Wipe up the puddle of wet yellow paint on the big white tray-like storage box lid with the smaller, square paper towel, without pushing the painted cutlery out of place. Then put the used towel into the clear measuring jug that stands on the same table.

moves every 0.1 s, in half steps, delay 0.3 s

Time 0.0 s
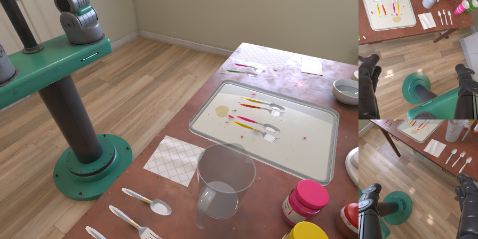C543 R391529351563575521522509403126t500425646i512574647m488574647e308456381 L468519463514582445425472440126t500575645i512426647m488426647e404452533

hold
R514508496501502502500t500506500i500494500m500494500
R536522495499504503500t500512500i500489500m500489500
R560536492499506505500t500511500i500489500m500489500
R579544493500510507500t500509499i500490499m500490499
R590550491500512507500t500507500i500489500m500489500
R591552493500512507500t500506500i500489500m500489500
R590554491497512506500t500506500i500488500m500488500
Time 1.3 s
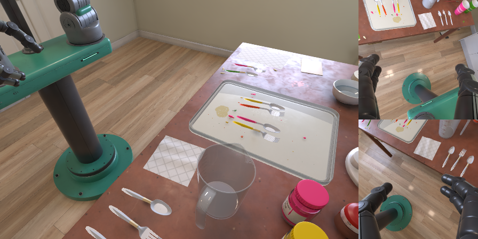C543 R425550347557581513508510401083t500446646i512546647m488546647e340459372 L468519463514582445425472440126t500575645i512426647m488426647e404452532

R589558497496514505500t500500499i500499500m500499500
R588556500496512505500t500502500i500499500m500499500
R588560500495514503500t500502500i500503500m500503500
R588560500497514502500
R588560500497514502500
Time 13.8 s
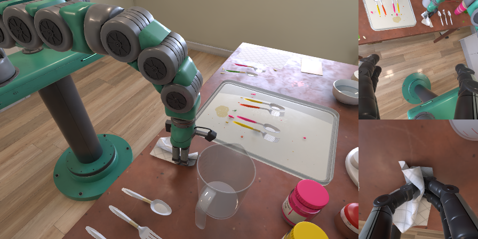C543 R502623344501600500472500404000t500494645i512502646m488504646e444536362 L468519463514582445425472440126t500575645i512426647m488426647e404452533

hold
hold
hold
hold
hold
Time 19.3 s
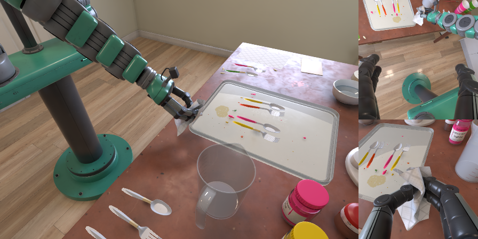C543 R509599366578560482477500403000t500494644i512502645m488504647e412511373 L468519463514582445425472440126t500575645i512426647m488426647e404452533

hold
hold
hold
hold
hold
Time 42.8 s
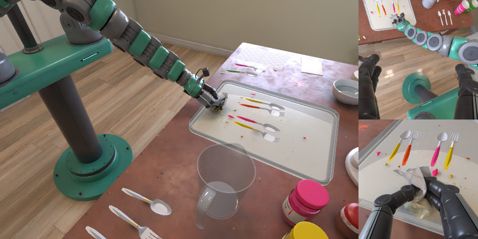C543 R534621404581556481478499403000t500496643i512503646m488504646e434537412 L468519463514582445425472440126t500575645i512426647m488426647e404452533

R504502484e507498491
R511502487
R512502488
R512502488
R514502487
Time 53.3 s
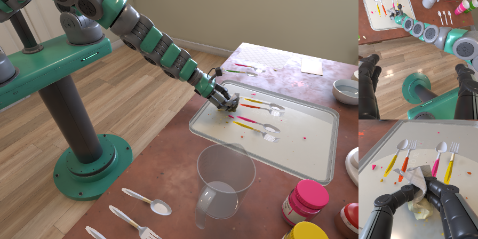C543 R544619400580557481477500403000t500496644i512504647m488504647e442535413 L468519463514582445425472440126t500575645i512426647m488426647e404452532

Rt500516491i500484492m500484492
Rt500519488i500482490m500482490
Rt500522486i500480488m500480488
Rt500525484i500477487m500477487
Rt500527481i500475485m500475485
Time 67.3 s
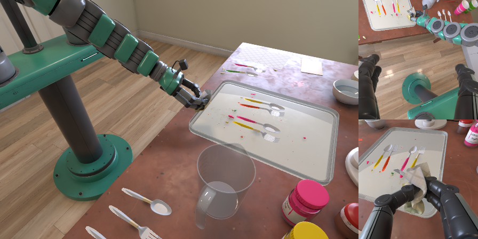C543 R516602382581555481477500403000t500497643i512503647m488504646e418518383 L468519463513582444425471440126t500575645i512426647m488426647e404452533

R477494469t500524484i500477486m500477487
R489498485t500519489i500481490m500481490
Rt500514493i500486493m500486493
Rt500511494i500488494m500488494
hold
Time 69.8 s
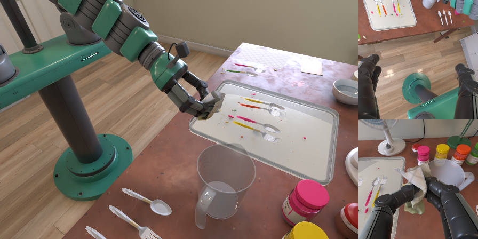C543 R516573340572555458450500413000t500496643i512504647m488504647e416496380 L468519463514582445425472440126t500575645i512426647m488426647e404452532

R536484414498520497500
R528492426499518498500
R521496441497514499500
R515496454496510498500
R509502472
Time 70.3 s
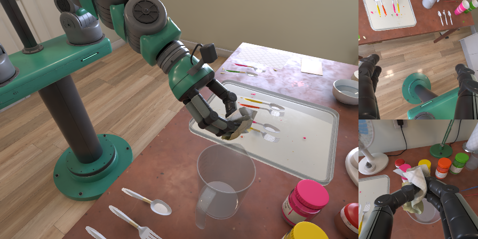C543 R525566318565554447436501423000t500497643i512503647m488504647e426501376 L468519463514582445425472440126t500575645i512426647m488426647e404452532

R503498485497504499500
Rt500523485i500478487m500477487
Rt500518489i500482490m500482490
Rt500513493i500487493m500486493
Rt500511494i500488494m500488494
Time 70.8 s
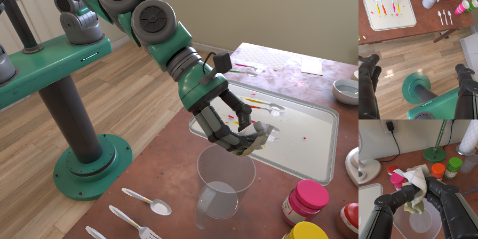C543 R528565310562553442431500427000t500497643i512503646m488504647e431506374 L468519463514582445425472440126t500575645i512426647m488426647e404452533

hold
R499500498
hold
hold
R501516497
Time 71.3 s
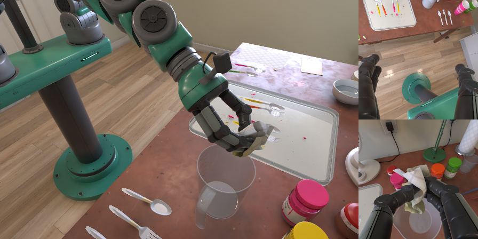C543 R528566310562553442431500427000t500496643i512504647m488505647e431506375 L468519463514582445425472440126t500575645i512426647m488426647e404452533

R500532496
R501548495
R501558495
R493560504
R483554515
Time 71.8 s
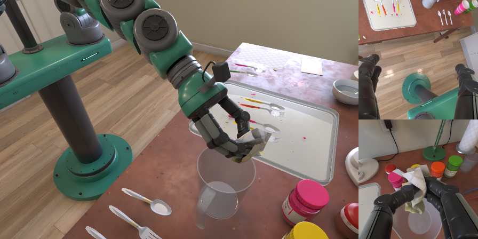C543 R528570309561553442431500428000t500496643i512504647m488505647e432508374 L468519463514582445425472440126t500575645i512426647m488426647e404452533

R475538521
R475526524
R479518519
R486512513t500513493i500487493m500487493
R493506509t500512494i500488494m500488494
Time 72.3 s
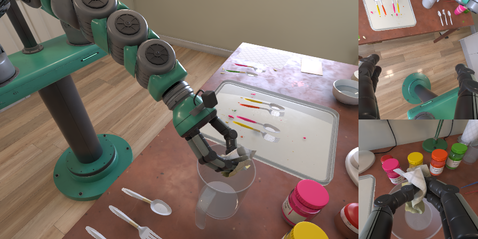C543 R524583312562553442431500427000t500496643i512504647m488504647e430517374 L468519463513582444425472440126t500575645i512426647m488426647e404452533

R498502504
hold
hold
R500500500
hold
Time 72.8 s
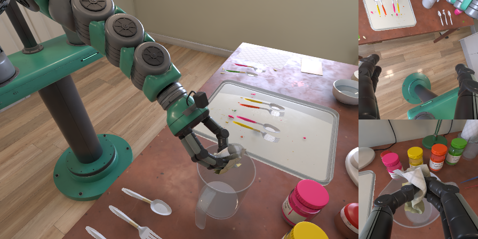C543 R522585314562553442431500427000t500496643i512504647m488505647e427518375 L468519463514582445425472440126t500575645i512426647m488426647e404452533

hold
hold
hold
Rt500506497i500493496m500493496
Rt500491501i500509499m500508499
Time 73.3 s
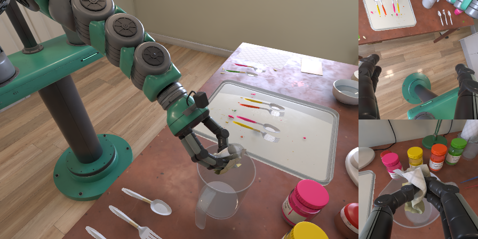C543 R522585314562553442431500427000t500496643i512504647m488505647e427518375 L468519463514582445425472440126t500575645i512426647m488426647e404452533

Rt500476502i500523500m500522500
Rt500472502i500525500m500525500
Rt500479501i500521500m500520500
Rt500491500i500510500m500510500
hold
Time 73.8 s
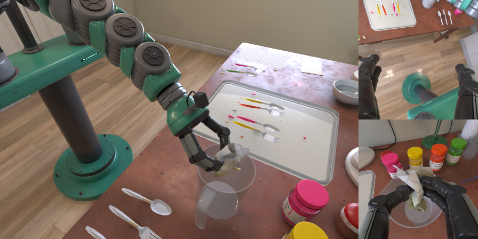C543 R522585314562553442431500427017t500482645i512516646m488516647e427518375 L468519463514582445425472440126t500575645i512426647m488426647e404452533

Rm500501500
R492488507
R481472518
R470454532498500501500
R461440539e441456502
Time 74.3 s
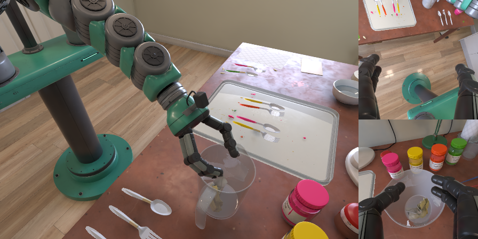C543 R521585314561553442431500427045t500468645i512530646m488530647e427518375 L468519463514582445425472440126t500575645i512426647m488426647e404452533

R458436536
R464448533
R473462525
R481470516
R488484507
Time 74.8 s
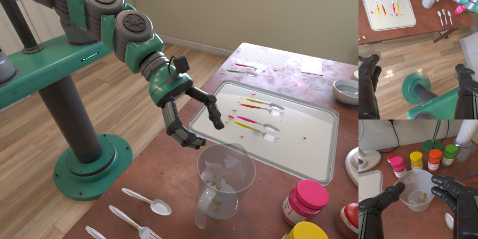C543 R512572323562552441431500427045t500468645i512530646m488531647e415509375 L468519463513582444425471440126t500575645i512426647m488426647e404452533

R495492503500500500500
hold
R500500500
hold
hold
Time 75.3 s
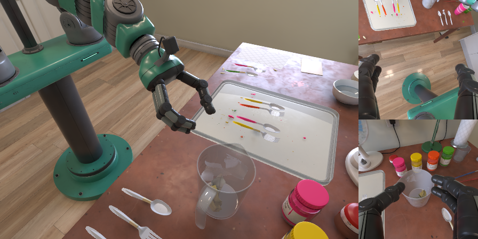C543 R509566326562552441431500427045t500468645i512530646m488530647e409503375 L468519463514582445425472440126t500575645i512426647m488426647e404452533

hold
R501500502
hold
hold
hold
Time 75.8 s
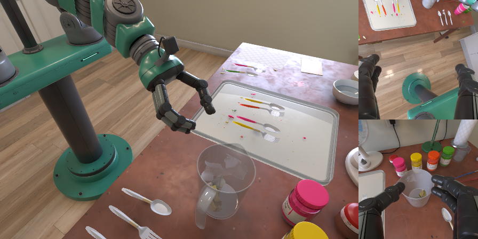C543 R509566326562553441431500427045t500468645i512530646m488530647e409503374 L468519463514582445425472440126t500575645i512426647m488426647e404452532

hold
hold
hold
hold
hold
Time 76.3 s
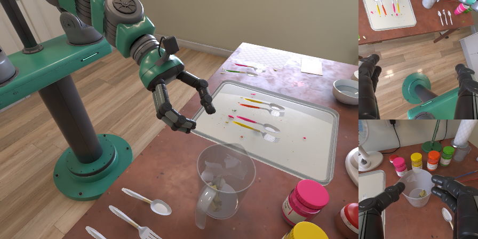C543 R509566326562553441431500427045t500468645i512530646m488530647e409503375 L468519463514582445425472440126t500575645i512426647m488426647e404452533

hold
hold
hold
hold
hold
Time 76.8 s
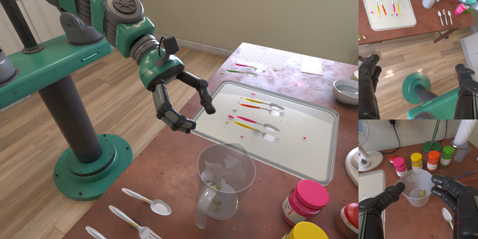C543 R509566326562553441431500427045t500468645i512530646m488530647e409503375 L468519463514582445425472440126t500575645i512426647m488426647e404452533

hold
hold
hold
hold
hold
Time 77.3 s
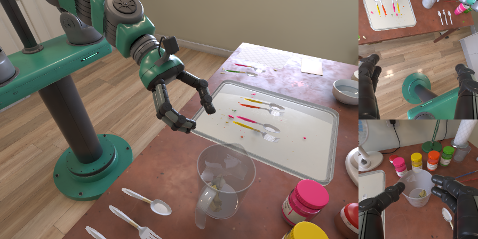C543 R509566326562553441431500427045t500468645i512530646m488530647e409503375 L468519463514582445425472440126t500575645i512426647m488426647e404452532

done
